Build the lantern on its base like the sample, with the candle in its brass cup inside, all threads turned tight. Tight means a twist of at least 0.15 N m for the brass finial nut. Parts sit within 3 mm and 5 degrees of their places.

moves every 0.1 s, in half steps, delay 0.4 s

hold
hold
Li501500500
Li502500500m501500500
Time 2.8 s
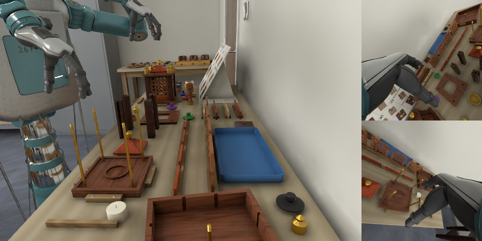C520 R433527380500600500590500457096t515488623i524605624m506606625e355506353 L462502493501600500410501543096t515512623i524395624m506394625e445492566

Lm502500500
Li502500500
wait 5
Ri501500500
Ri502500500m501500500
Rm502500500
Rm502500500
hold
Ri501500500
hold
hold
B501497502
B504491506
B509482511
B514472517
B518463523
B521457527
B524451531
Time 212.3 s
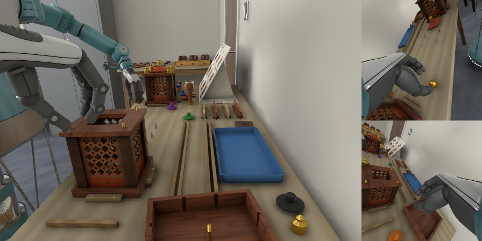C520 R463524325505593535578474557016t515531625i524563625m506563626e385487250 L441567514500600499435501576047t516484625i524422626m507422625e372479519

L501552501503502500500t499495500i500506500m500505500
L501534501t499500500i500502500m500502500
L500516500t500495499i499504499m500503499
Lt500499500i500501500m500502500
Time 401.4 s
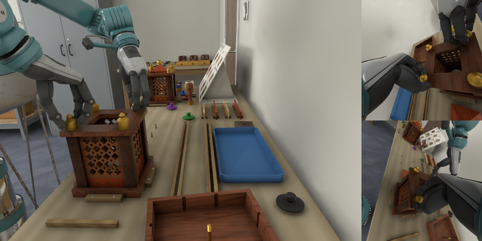C520 R439539366500600500556500583022t514528624i524565626m505564625e402500278 L469539392500600500441500581023t516472624i524434626m506434626e429490480

Rt501500500 Lt499501500
Rt501504500i500495500m500497501 Lt499497500i499505500m500504500
Rt500510500i500494499m500491500 Lt499493500i499507500m500505500
Rt500510500i500494499m500493500 Lm500505500
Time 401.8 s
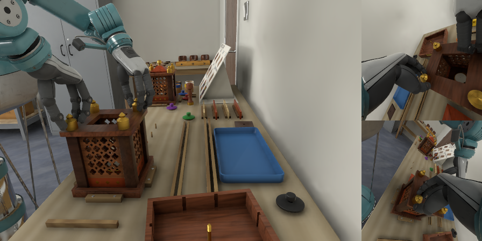C520 R440539366500600500535500594026t514526624i524568626m505566625e405496277 L469539392500600500424500565025t516473624i524432626m506433625e427494478

R497500500t500501500i500499500m500498500 L501500499t500496500i500501499m500500499
R496500499t501507497i499494499m500497498 L501502499t501493498i499506498m500505498
R496502499t502519493i498489497m500491496 L501502499t502481493i498512496m499510495
Rt504529488i497483494m499485493 Lt503471488i498517495m499515494
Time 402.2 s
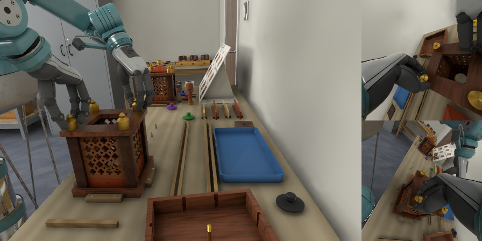C520 R440539366500600500536500593019t515530625i524565626m506563626e405496277 L469539392500600500424500565020t515470624i524435626m507435626e427494478

Rt504528488m499485493 Lt504470487i498516494
Rt504529488i497483494m499485493 L500500497500504500500i498516494
Rt505528488m500485493 L500500497500512500500
L500500497500520500500
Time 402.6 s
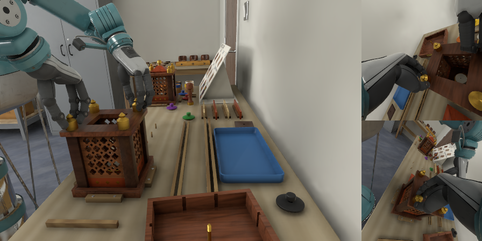C520 R439539366500600500536500593017t514532624i524564626m506563625e405496277 L470539392500600500424500566017t515469624i524437625m506438625e427494477

L499500499500522500500
L499500499499524499500
L499500499499524499500
L499500499500522500500
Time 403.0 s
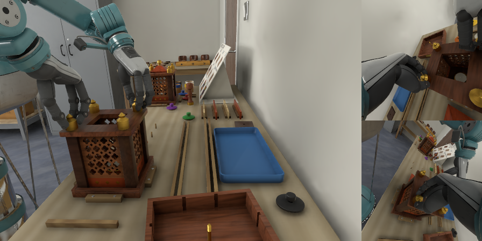C520 R439539366500600500536500593015t514532624i524563625m505562625e405496276 L470539392500600500428500569016t516469624i525437625m506439624e428493477

L499500499499518501500t499471488i496517494m500510496
L497500497499512501500
L499500499500510500500
L499500499500508500500
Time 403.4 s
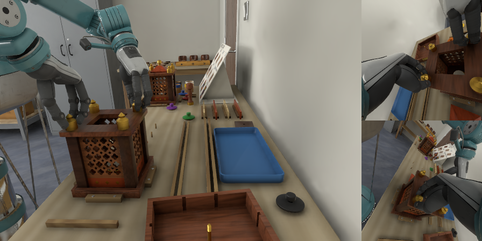C520 R439539366500600500536500593015t514532624i524563626m505562625e405496276 L470539392501600500440500580015t518468624i525437625m506440624e428491479

L499500499500508500500
L499500499500508500500
L499500499500510500500t497471488
L499500499500510500500
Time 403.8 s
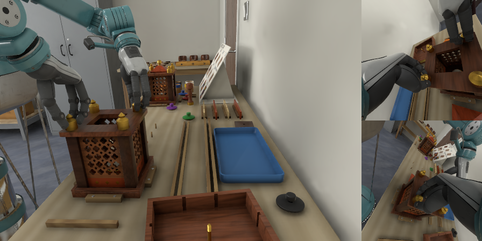C520 R439539366500600500536500593015t514532624i524563626m505562625e405496276 L470539392500600500447500585015t519468624i524436626m506440624e429490479

L499500499500508500500
L499500499500508500500
L499500499500508500500t496471487
L499500499501510501500
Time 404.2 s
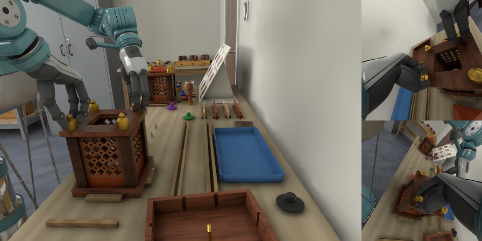C520 R439539366500600500536500593015t514532624i524563626m505562625e405496276 L470539392500600499452501588015t519468624i524436626m506440624e429489480

L499500499501510501500
L499500499500510500500
L499500499500508500500t495471487m500509496
L499500499500508500500
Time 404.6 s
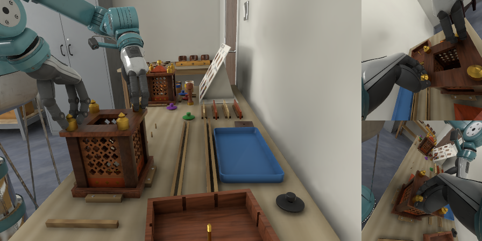C520 R439539366500600500536500593015t514532624i524563626m505562625e405496276 L470539392500600500457501590015t519468624i524436626m506440624e430488480

L499500499500508500500
L499500499500510500500
R500500500 L500500500500500500500t494471487
hold
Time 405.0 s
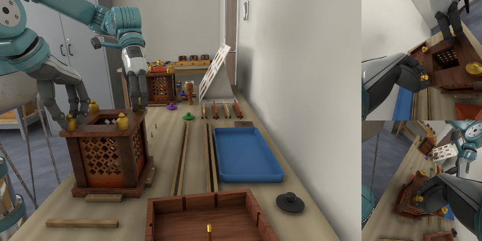C520 R439539366500600500536500593015t514532624i524563626m505562625e405496276 L470539392500600500462500592015t518468624i524436626m506440624e431487479

hold
Rt506528489i497482494
hold
hold
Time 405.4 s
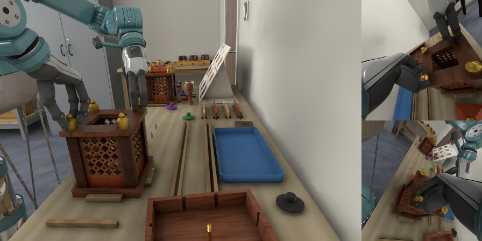C520 R439539366500600500536500593015t514532624i524563626m505562625e405496276 L470539392500600500464500593015t518468624i524436626m506440625e431487479

R499500499500508500500 Lt494471487
R499498499500518500500
R497500500500524500500t505527489i496484494m500487494
R497500500500524500500t506526490
R497500500500524500500t507525490m500488494
R499500499500524500500
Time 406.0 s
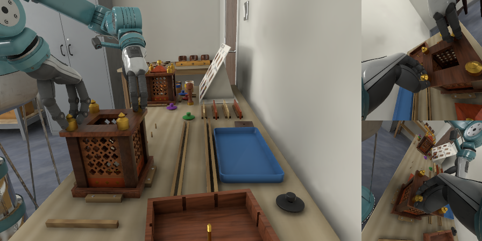C520 R439539366500600500539500592015t515532624i525563626m505561625e404497277 L470539392500600500463500593015t517468624i524436626m506439625e431487479

R499500499500520500500i496485494m500487494 Lt500473488
R499500499500514500500 Lt513479492i497518494m500511495
R500500497500510500500 Lt513490497
R500500500500496500500 L499500501500500500500t512492498
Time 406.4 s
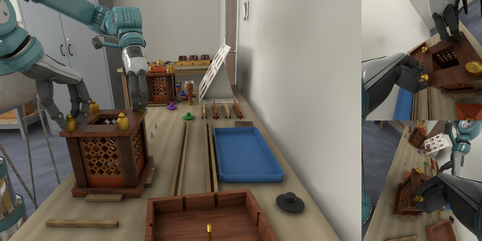C520 R439539366500600500554500584015t513532624i525562626m506562625e402499277 L470539392500600500463501593011t507464622i524436626m506440624e431487479

Rt511525490m499485493 L497502503t511491497i498513495m498512495
Li498513495
Lt510490496
Lt510489496i497513495m499513494
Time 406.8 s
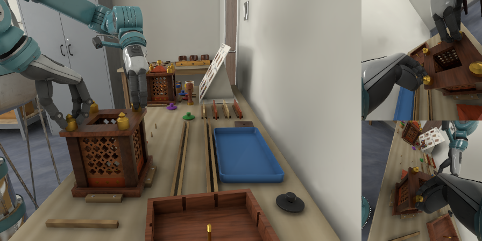C520 R439539366500600501561499580015t511532624i524562625m506563625e400501278 L471539391501600499464501593000t507449617i524442625m507442624e431487479

Rt512527489i497484494 L499500501500500500500t509492498i497512496m500512495
hold
Lt509491497i497512496m500513494
Lt509490496i497512496m499514494
Rt511524491i497485495m500487494
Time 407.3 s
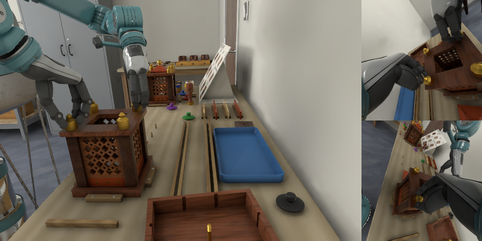C520 R439539366500600501558499582015t512532624i524563625m506562625e401501278 L471538391501600499464502593000t508449617i524444625m505442624e431487479

R497498500t505511497i499493498m500494498 Lt508495498i498508496m499510495
Rt500499500i500501500m499500500 Lt506511503i500496499m499498498
Rm499501500 L496504507t503526505i501486500m500488499
R499498501t500498500i499501500m500501500 L494504508501500501500t503529506i502483501m500488500
Rt500498500i500502500m500502500 L490506507t504533506i500485501m500488501
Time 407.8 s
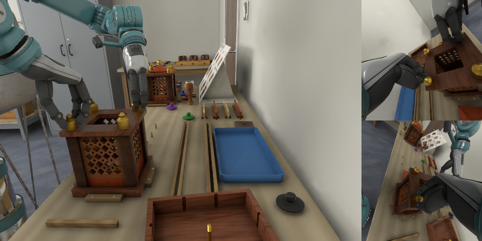C520 R439539366500600501558499582016t512532624i524563626m506563625e401501278 L471538391501600498464502593000t509449618i524446625m507443626e431487479

R500496500t500496500i500504500m500503500 Lt508528503i499493500
R500482500t502491500i500509499m500509499 Lt507515501m500497500
R500466500t503492500i500506499m501507499 L500498500t502500501
R506456500t503495500i500504500m501504500 L500484500t500493500
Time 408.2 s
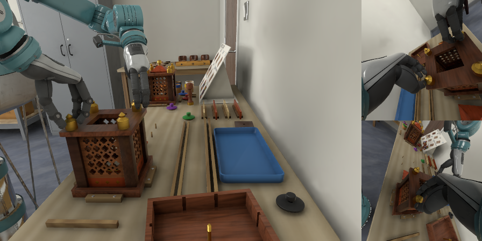C520 R439539366500600500558500581020t512530624i524565626m506565626e401501278 L471538392501600499463502593021t509468622i525432625m507432625e431487479

R516450499 L500466500t499492500
R544462496 L494456500501500501500t499495500
R575480494500498500500 L486452500
R596494493499496499500 L460466502
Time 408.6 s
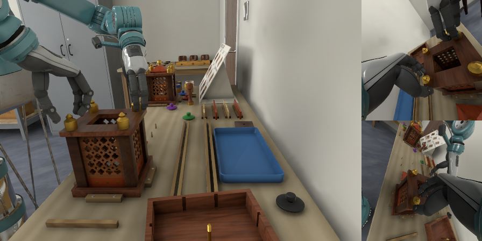C520 R439534366500600501558499581035t514522624i524572625m506573625e402500278 L470538392501600499464501593043t516486625i524428625m507427625e431487479

R602502493 L428486506
R584510494500498500500 L404504507
R554516495500498500500 L400510506
R530516496 L417512503
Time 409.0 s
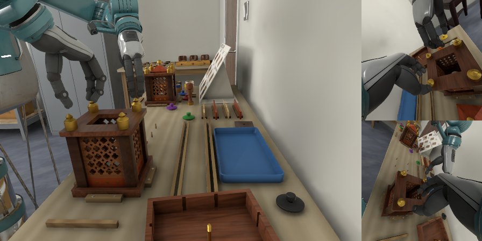C520 R450528365500600500557500582036t515521624i524573626m507572625e408496279 L468529392501600499464501593037t515479625i524428625m507427625e432484480

R513510499 L441510502
R504504499 L466508502
L484504501
L494502500
